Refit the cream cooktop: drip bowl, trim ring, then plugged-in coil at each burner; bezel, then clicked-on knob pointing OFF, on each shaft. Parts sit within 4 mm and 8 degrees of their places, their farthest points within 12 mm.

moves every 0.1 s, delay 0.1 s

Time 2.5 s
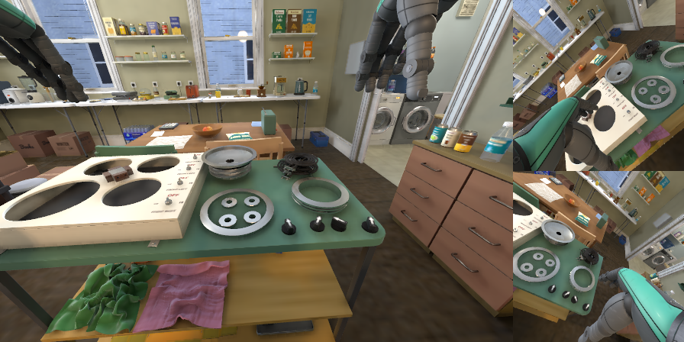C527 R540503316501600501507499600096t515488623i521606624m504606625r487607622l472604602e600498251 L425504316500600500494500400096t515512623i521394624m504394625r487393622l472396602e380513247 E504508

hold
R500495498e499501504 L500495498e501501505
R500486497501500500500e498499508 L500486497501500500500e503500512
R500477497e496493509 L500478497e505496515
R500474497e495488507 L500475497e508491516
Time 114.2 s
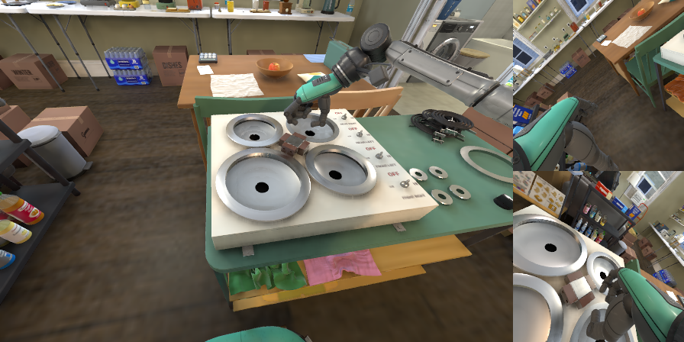C546 R537571360499600501400499507020t517522607i517571608m506543574r490540566l478539560e599532290 L387542313500600499518500402096t515512623i521394624m504394625r487393622l472396602e372532216 E490533

R548500483500492499500e521500480
R548502482499492499500e519501480
R549502483500492499500
R548503483500492500500
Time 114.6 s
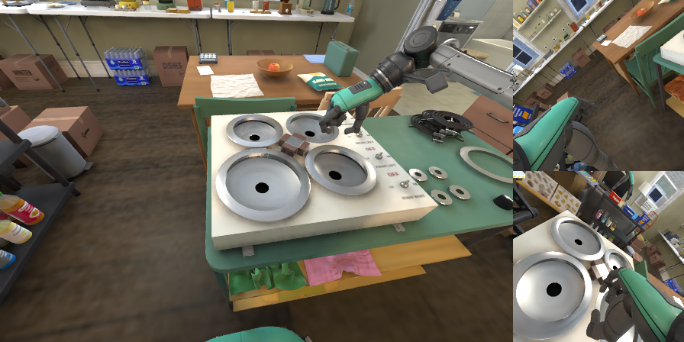C546 R558571353500600501400500495020t517522607i517571608m506543574r490540566l478539560e609532281 L387542313500600500518500402096t515512623i521394624m504394625r487393622l472396602e372532216 E490533

R547504483500492500500
R542504485500493499500
R536504487500494499500
R526503491500496499500
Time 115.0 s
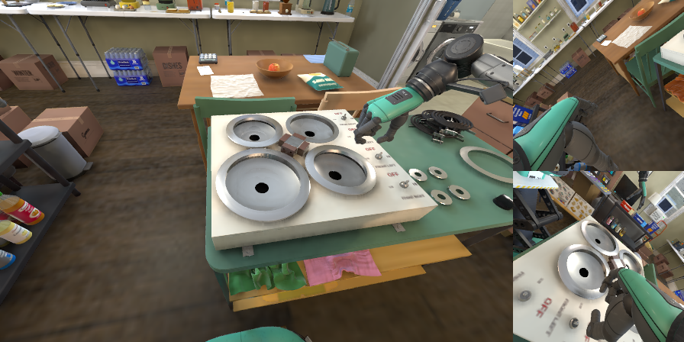C546 R577573346500600502401501484020t517522607i517571608m506543574r490540566l478539560e615533273 L387542313500600499518500402096t515512623i521394624m504394625r487393622l472396602e372532216 E490533

R517502494499497499500
R509501497
R503500499500500500500
hold
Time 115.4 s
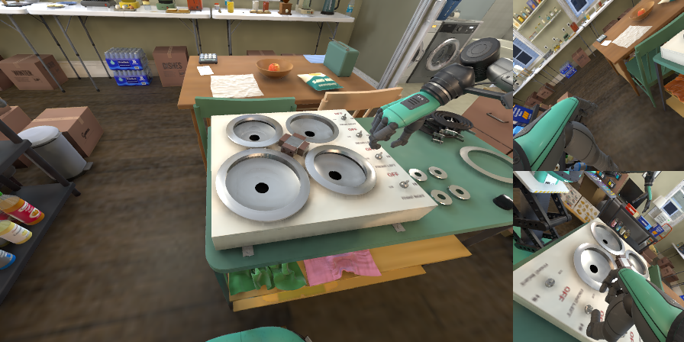C546 R584574344501600502402501481020t517522607i517571608m506543574r490540566l478539560e617533270 L387542313500600499518500402096t515512623i521394624m504394625r487393622l472396602e372532216 E490533

hold
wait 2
R499500500
hold
R499499500
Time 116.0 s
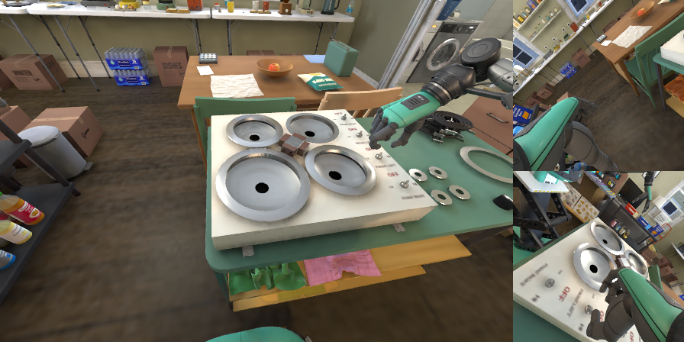C546 R584574344501600502402501481020t517522607i517571608m506543574r490540566l478539560e617533270 L387542313500600499518500402096t515512623i521394624m504394625r487393622l472396602e372532216 E490533

hold
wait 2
B500497500
B500491500
B500483500
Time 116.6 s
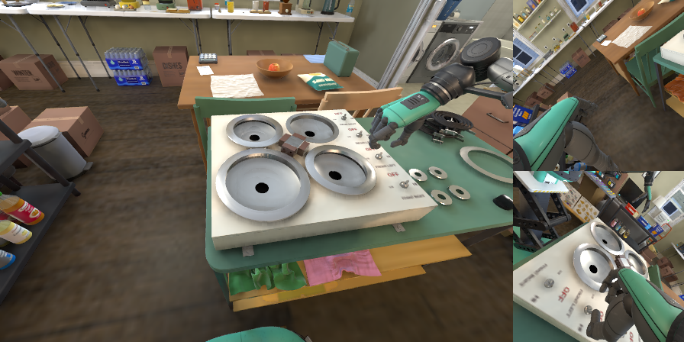C546 R584573344501600502402501481020t517522607i517571608m506543574r490540566l478539560e617533270 L387542313500600500518500402096t515512623i521394624m504394625r487393622l472396602e372532216 E490533

B499475499
B499468499
B499463499
B499458500
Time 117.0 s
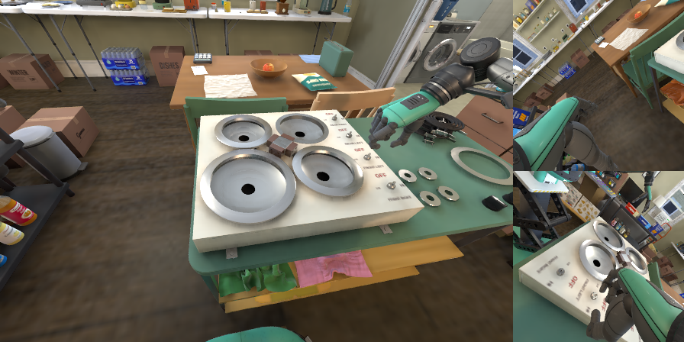C546 R584573344501600502402501481020t517522607i517571608m506543574r490540566l478539560e617533270 L387542313500600500518499402096t515512623i521394624m504394625r487393622l472396602e372532216 E490533

B499452499
B499447499
B499443499
B499440499
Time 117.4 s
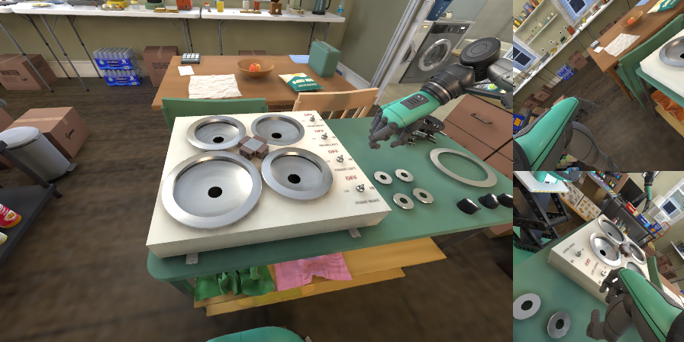C546 R584573344501600502402501481020t517522607i517571608m506543574r490540566l478539560e617533270 L387542313500600500518500402096t515512623i521394624m504394625r487393622l472396602e373532216 E490533

B499438499
B499437499
B498436499
B498435498
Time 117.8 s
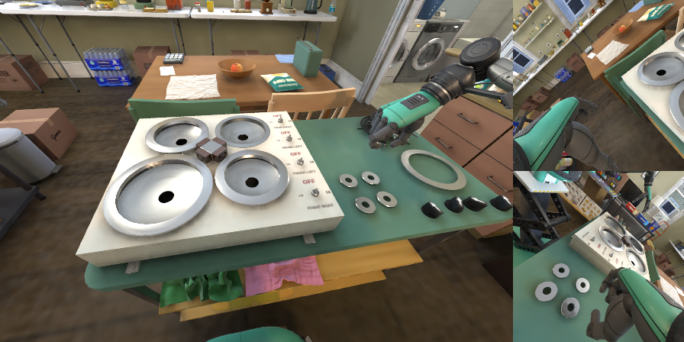C546 R584573344501600502402501481020t517522607i517571608m506543574r490540566l478539560e617533270 L387542313500600499518500402096t515512623i521394624m504394625r487393622l472396602e372532216 E490533

B499435498
B499437499
B499440499
B499443499
